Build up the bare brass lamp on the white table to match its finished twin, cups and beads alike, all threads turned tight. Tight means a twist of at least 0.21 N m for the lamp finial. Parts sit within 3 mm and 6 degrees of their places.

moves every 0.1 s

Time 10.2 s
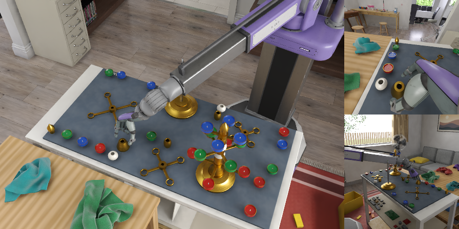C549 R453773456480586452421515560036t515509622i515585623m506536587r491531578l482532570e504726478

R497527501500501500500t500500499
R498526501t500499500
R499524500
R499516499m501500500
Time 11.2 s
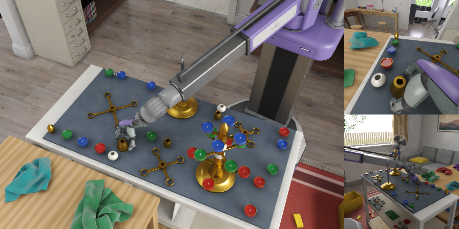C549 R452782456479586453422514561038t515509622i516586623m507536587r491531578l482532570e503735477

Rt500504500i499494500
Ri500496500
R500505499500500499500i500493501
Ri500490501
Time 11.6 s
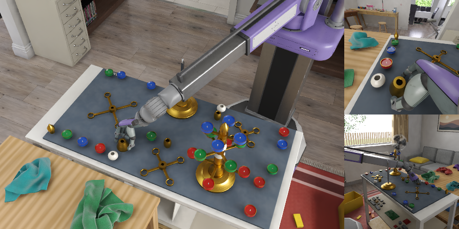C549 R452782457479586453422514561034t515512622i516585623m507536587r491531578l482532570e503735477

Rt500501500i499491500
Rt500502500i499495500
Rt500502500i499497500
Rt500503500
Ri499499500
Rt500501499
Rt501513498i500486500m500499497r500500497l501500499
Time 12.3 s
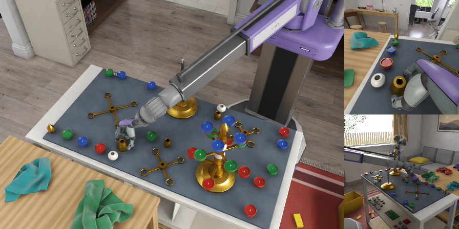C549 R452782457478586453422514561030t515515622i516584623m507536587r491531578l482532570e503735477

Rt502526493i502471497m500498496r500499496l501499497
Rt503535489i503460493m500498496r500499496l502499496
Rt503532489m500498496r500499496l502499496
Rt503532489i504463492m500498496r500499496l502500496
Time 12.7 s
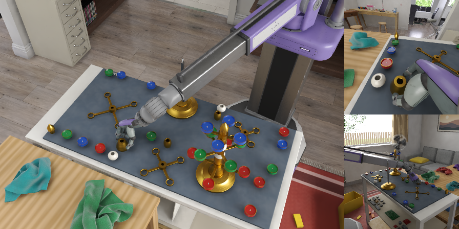C549 R452781457479586453422514561022t515520622i515579623m507534582r491530574l483531565e503735477

Rt503532488m500499496r500499496l501499496
Rt503532488m500499496r500499496l501499496
Ri502462491m500499496r500499496l501500497
R500504499m500499496r500499496
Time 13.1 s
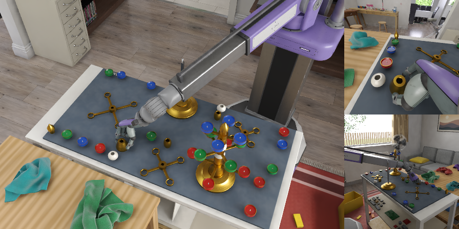C549 R452782457479586453422514561021t516520621i518580624m507533577r492529570l484530560e503735478

Rm500499496r500499496l500501498
R501503499m500499496r500500496
R502495498
R505483497500499500500t503533488i503463492m500500497r500500497l500500499
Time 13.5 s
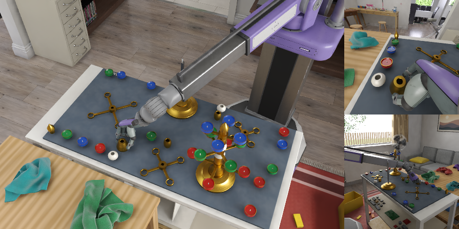C549 R452781456479586453422515561021t515519622i516579623m507531572r492528567l483531558e503734477

R508465495500498500500
R511450494500497500500
R515438494500496500500m500501499r500501497
R518433495500496500500t507533487
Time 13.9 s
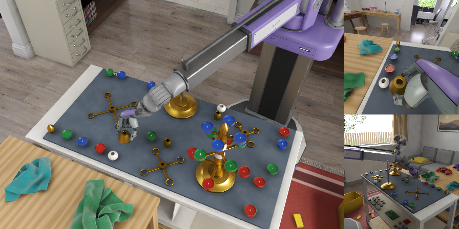C549 R456765455481586452420514558020t512520622i521579624m507532570r492528565l483531557e507720477

R520430497500494500500
R522432499500493500500t509533487
R524434502500491500500
R528435505500490500500
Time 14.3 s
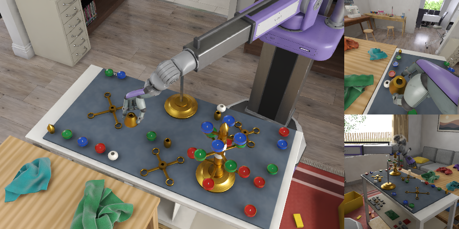C549 R466736455486586451414514550021t515520622i521579624m507533570r492529564l483531556e514697480

R532438510500488500500
R536442515500486500500
R540449522500483499500t507533487i499463491
R544456528500480499500
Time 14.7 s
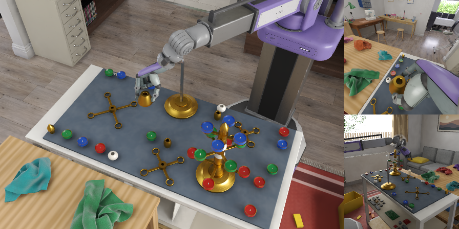C549 R480715461495586449407514533021t517520622i518579624m507533570r492529564l483531556e525678490

R546464534500478500500
R548470538500475500500
R547474543500473499500
R545477547500470499500i503465492
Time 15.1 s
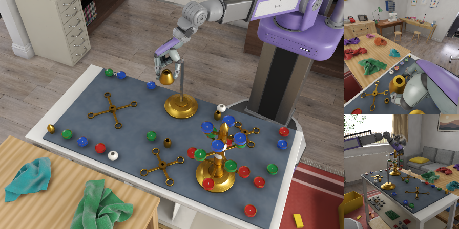C549 R499703477512586451401514502021t520519622i516578623m507533570r492529564l483531556e537667511

R539483552500466499500
R533489556500463499500
R524498560500460499500t501533487
R516508559499460499500
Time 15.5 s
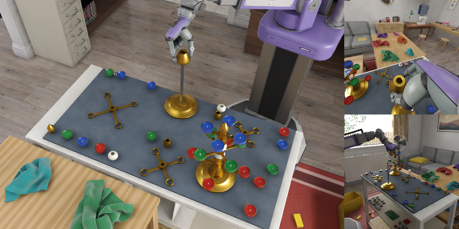C549 R512699498533586462411514456021t520519622i516579623m507533570r492529564l483531556e539663535

R505519548499467499500
R498525535500477499500
R495523519501488499500
R495516508501495499500
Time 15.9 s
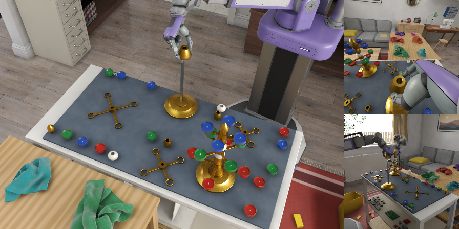C549 R512707510542586471426514434021t519519622i516579623m507533570r492529564l483531556e530669549

R497508502t501533488i504464492
hold
R499501499500500500500
hold
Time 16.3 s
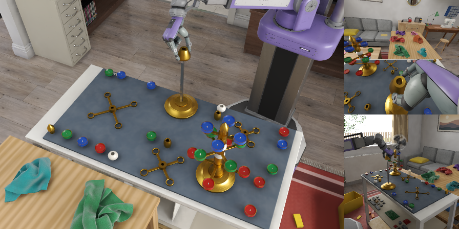C549 R512708511543586472427515434021t516520622i517579623m507533570r492529564l483531556e529671549

hold
hold
R498503500
R497507500
R497511500500500501500
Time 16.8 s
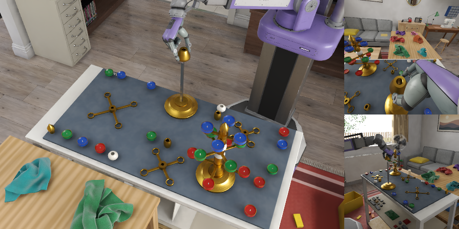C549 R511709511543586472427515433021t516520622i517579623m507533570r492529564l483531556e529672549

R498514500
R499515500
R499517500
R499518499
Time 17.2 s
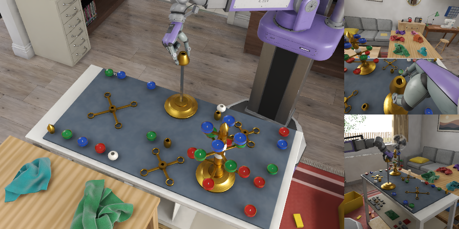C549 R511715511542586472427514433021t516520622i517579623m507533570r492529564l483531556e529676550

R499521499
R499530499
R499541499
R499551499t505534488
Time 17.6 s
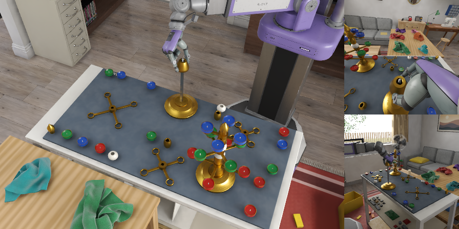C549 R511726511542586472427514433021t515519622i517579623m507533570r492529564l483531556e529685550

R499556499
R499559499
R500560499
R499560499
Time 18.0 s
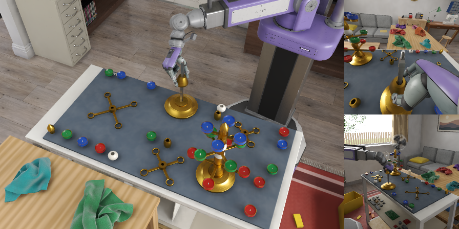C549 R511747511543586472427514433021t516519622i517578623m507533570r492529564l483531556e529702550

R499558499501500500500
R499551500
R500542500
R500530500
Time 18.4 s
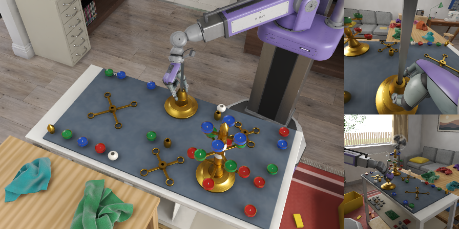C549 R511766511543586472427515433021t516519622i517578623m507533570r492529564l483531556e529718550

R500520499
R499510499
hold
hold
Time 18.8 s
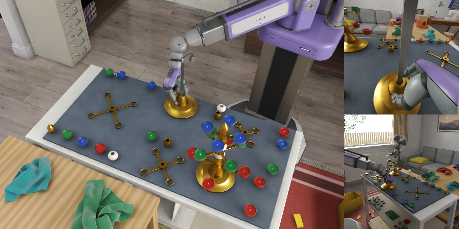C549 R511771511543586472427515433021t517519622i517578623m507533570r492529564l483531556e529722550

hold
R500502499500501500500t502518495i500482498r500500499
Rt500499500i500499500r500500501
R500502500500501500500i500501500r499500500
Rr500500499
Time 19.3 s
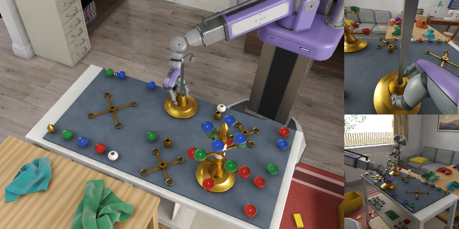C549 R511771512542586472426515434025t516517622i517581623m507533570r492529565l483531557e529722550

Rt501500500i501500500r500500499
Rt500499500
Rt500495500i500504500m500500501r500500501l500500501
R498501500t499489500i499510499m500501508r500500503l500500502
R490496503500501500500i498512498m500501511r499502509l500500508
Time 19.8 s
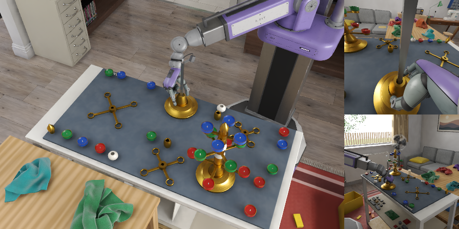C549 R511771512542586472426515434036t516510622i517588623m507533575r492529567l483531558e529722550

R479490508500503500500t499494500i498507499m500502511l500500506
R462485509499509501500t499498500i499501500m500503508r499501506l500501509
R449486507499517502500m500502506r500501504
R438492500498527503500i500498501r500501503l500501505
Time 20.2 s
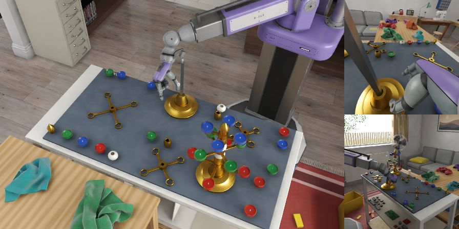C549 R496766514537586465417513445043t515506622i516591622m507535585r491531576l482531567e521719552

R434499494498534504500i500498500m499501502r500501502
R431504490498538505500i500497500l500501502
R430504489499539505500l500501502
R430505491499537506500
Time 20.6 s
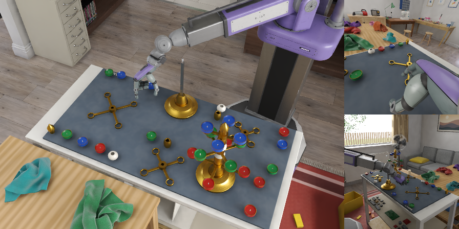C549 R470766511513587452401508488041t515506622i516588622m506536586r491532578l482532569e513720546

R430506492500535506500
R432512492500533506500
R438516491501530505500
R449518491501525504500
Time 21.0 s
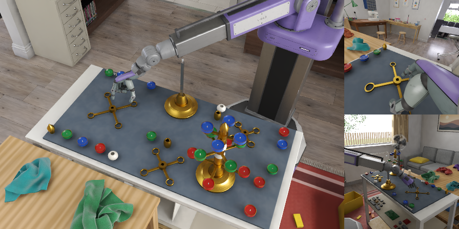C549 R444770508488587452404502528041t515506622i516588622m506536587r491532578l482532570e500725534

R462516492501518503500
R477512495501512502500
R488508496
R496504498
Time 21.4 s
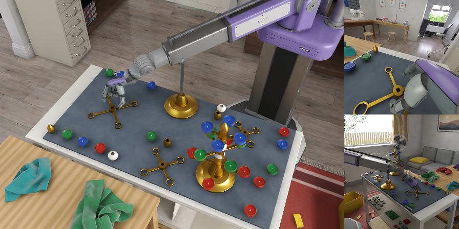C549 R436774506480587454409500541041t515506622i516588622m506536587r491532578l482532570e493729526

hold
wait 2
R500502498500501500500
hold
hold
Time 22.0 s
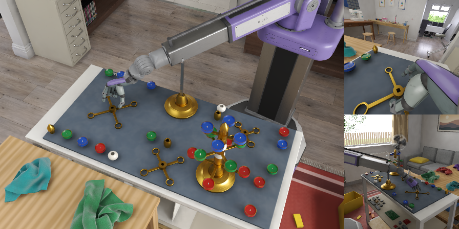C549 R436774506479587455409500542041t515506622i516588622m506536587r491532578l482532570e493729526

hold
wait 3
R499510499t500502500i499488501
R499518498t500505500i499484501
R500524498t500508500i500483501
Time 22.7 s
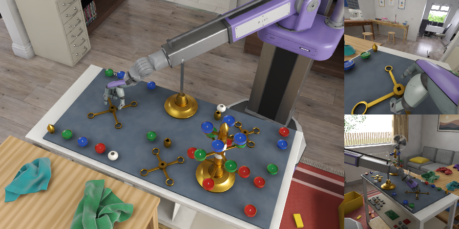C549 R435777506479587455409500542032t515509622i515576623m506536587r491532578l482532570e493732526

R500522498t500509500i500488500
R500515499t500508500i500494500
Rt500507500i500498500
Rt500507500
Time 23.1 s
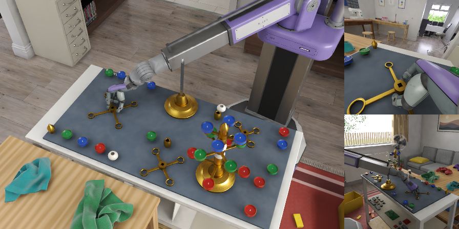C549 R435782506479587455409500542019t515519622i515569623m506536587r491532578l482532570e493737525

Rt500508500
Rt500509500
Rt500505500
Rt500504498i500493499
Rt501511496i502484497m501499497r500499496l501500498
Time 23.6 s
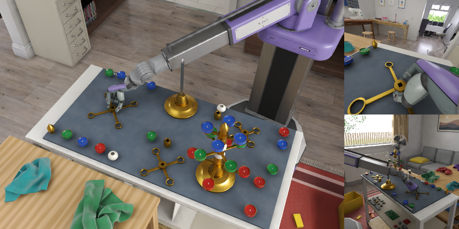C549 R436782506479587455409500542012t515525622i515568623m506536586r491532578l482532570e493737525

Rt502519493i504477494m501498496l501499496
Rt502520493i504477494m501498496r500499496l502499496
Rt502521493m500498496r500499496l502499496
Rm500498496r500499496l501500496
Rm500499496r500499496l501499496
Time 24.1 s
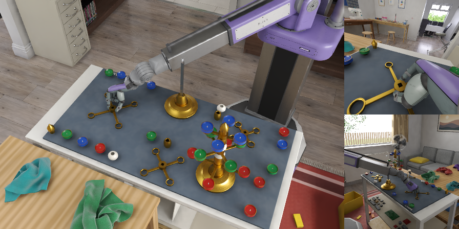C549 R436782506479587455409500542009t516526622i516566623m507534581r492530573l484531563e493737525

Rm500499496r500499496l501499496
Rm500499496r500499496
Rm500499496r500499496l500500498
Rm500499496r500499496
hold
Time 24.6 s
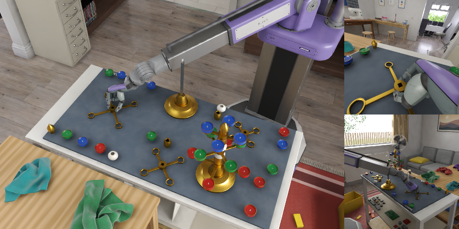C549 R436782506479587455409500542008t516526622i516566623m507532573r492528567l483530558e493737525

Rm500500497r500500496l500501499
hold
hold
Rt502520493m500500498r500500497
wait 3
R504489500
R508475502
